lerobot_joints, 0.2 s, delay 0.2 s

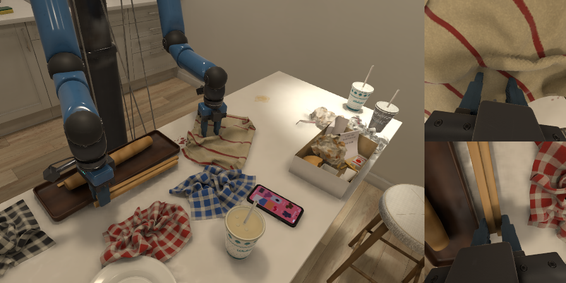R joints 19 24 75 0 -98 -109, 551 -380 971, 0 0 -100, 100 -1 0, 22. L joints -17 15 80 0 -96 -8, 512 85 933, 0 0 -100, -43 -90 0, 40. Torso joints 838. Base. Camera 1045 -562 1560, -49 61 -63, 73 68 9
{"right_j1.pos": 19.1, "right_j2.pos": 23.8, "right_j3.pos": 74.6, "right_j4.pos": -0.2, "right_j5.pos": -98.3, "right_j6.pos": -108.8, "right_grip.pos": 24, "left_j1.pos": -16.8, "left_j2.pos": 15.4, "left_j3.pos": 80.3, "left_j4.pos": 0.1, "left_j5.pos": -95.5, "left_j6.pos": -8.4, "left_grip.pos": 43, "t1.pos": 837.7, "forward.pos": 0.0, "left.pos": 0.0, "turn_left.pos": 0.0}

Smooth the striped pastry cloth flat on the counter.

{"right_j1.pos": 19.1, "right_j2.pos": 24.2, "right_j3.pos": 73.3, "right_j4.pos": -0.1, "right_j5.pos": -97.4, "right_j6.pos": -108.7, "right_grip.pos": 0, "left_j1.pos": -16.6, "left_j2.pos": 15.4, "left_j3.pos": 79.4, "left_j4.pos": 0.2, "left_j5.pos": -94.8, "left_j6.pos": -8.6, "left_grip.pos": 43, "t1.pos": 837.3, "forward.pos": 0.0, "left.pos": 0.0, "turn_left.pos": 0.0}
